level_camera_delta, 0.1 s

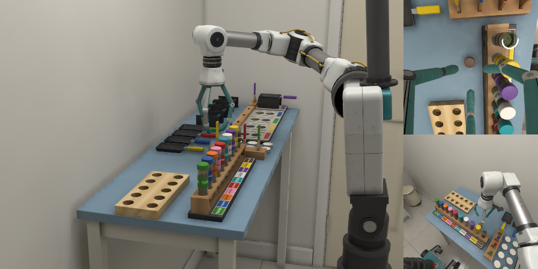R 33 479 1660, 0 100 0, 65 0 -76, 52, tips 0 -32 199, 28 16 199, -28 16 199. Base. Camera 1467, 0 29 96, 100 0 0

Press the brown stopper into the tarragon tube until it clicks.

R498548500500476500500t500500500i500500500m500500500 B500500500
